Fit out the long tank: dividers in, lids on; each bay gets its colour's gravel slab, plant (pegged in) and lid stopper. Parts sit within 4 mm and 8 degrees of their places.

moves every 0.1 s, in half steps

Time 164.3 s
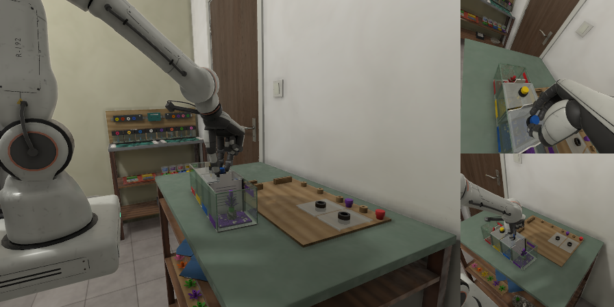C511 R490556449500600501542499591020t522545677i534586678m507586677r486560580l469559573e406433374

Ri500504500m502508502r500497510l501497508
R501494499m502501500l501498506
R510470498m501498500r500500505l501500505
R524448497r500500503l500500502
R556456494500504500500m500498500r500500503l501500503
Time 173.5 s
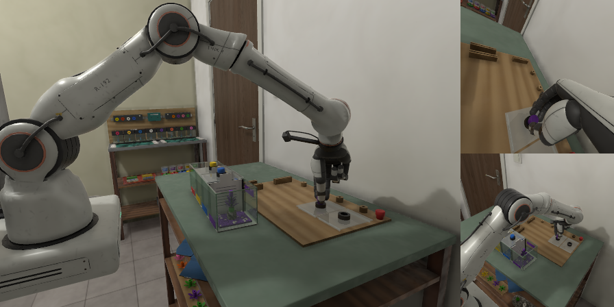C511 R570579438500600500538500593011t521550676i534584678m508581677r485561579l469560572e472468386

R497508500
R497518500
R497526500
R499524499
R499522499m500489495
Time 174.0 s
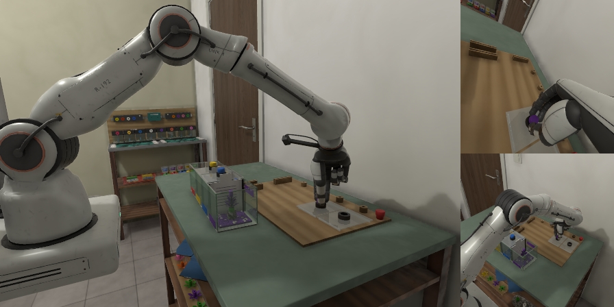C511 R570581438500600500538500593011t521549676i535583678m508580676r485561579l469560572e473469386

Rt504532488i496485494m500487494
R496522499
hold
R496520499
R497504500
R499488499
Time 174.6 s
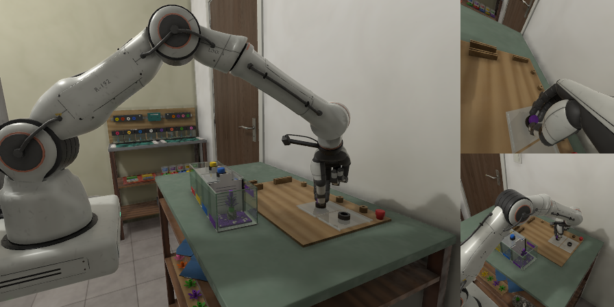C511 R570581438500600500538500593011t521550676i535584678m508581677r485561579l469560572e472469386

R499472499
R499462499t503527490i496485495m500487494
R499474499t502520493i497488496m500490495r500501499l500500499
R497492500
hold
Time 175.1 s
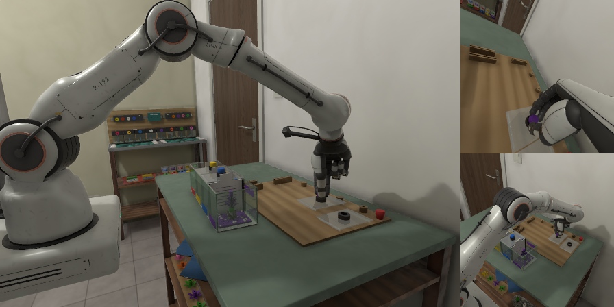C511 R570576438500600500538500593012t521550676i535585678m509582677r485561579l468560572e471467386

Rl501500500
hold
R491484498
R477460496
R454438491501502499500t502522493i496486496m500489495
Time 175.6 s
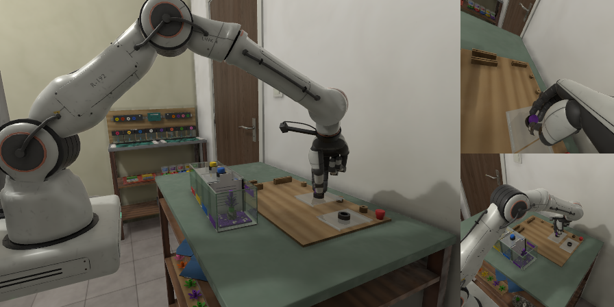C511 R568572438500600500538500593012t521550676i535585678m509582677r486561579l469560572e469464386

R427434486
R410438481501502499500t503526491i496485495m499488494
R403440483t503529489i496483494m499486493
R403438483501500499500t503530488i496482493m499485492
R403440483500500500500
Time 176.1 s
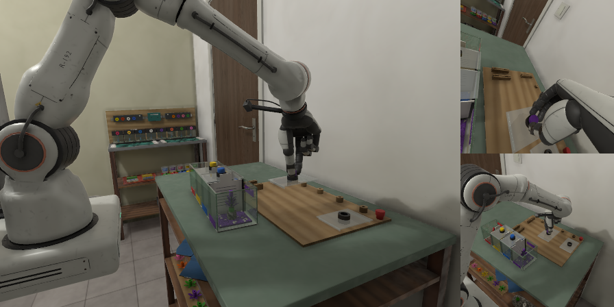C511 R543554434504600502540497592011t521550676i535585678m508582677r486561579l469560572e445445381

R402442480500502500500
R401444482500502500500
R398454482
R394470481499502501500
R391488478500502500500
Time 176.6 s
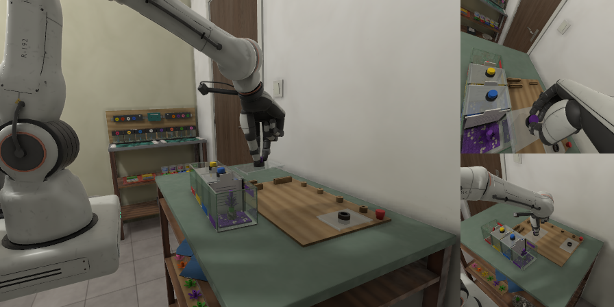C511 R516543429506600502542495591011t521550676i535584678m508582677r486561579l469560572e416434375

R388502478
R403514483500500500500
R433526488
R463528494500500503500
R487516497
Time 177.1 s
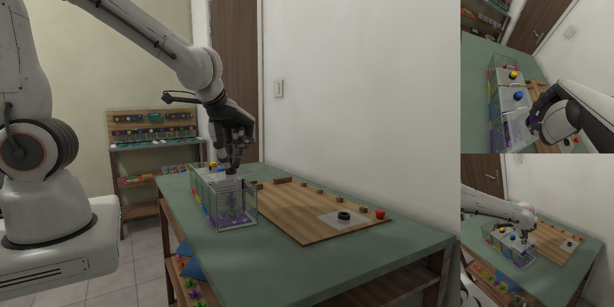C511 R498547426508600503543494590011t521550676i535584678m508582677r486561579l469560572e396434370

hold
hold
hold
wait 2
R500500500
hold
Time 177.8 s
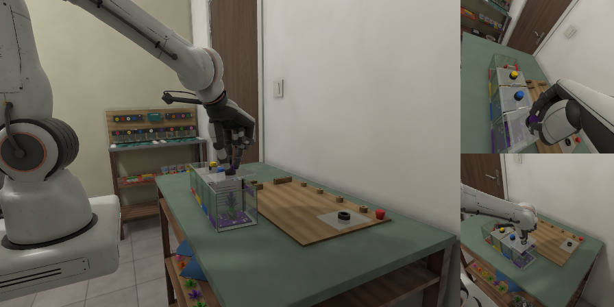C511 R498547426507600503543494590011t521550676i535584678m508582677r486561579l469560572e397434371

hold
hold
R501502499500502503500
R501508499500502506500
R501518499
R501526499
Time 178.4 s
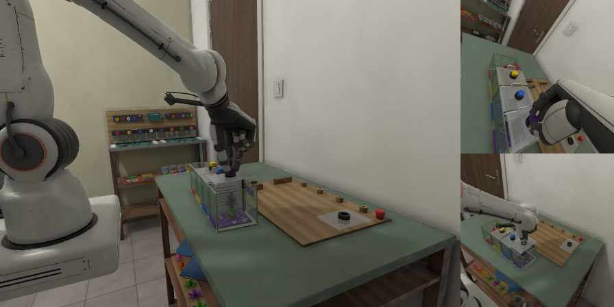C511 R498549426504600503543496590011t521550676i535584678m508582677r486561579l469560572e400433371

R500524500
R499516499
R497508497
R494506498
R499504499500500503500
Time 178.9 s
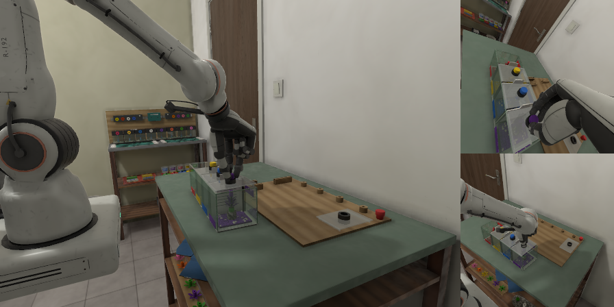C511 R498554426504600503543496590011t521550676i535584678m508582677r486561579l469560572e402433372

R503504500499500504500
R506506500498500509500t503526491i496484494m500486493
R504506501496500510500t502519493i497487495m500489494
R504504501
R501504501t502521493i497486495
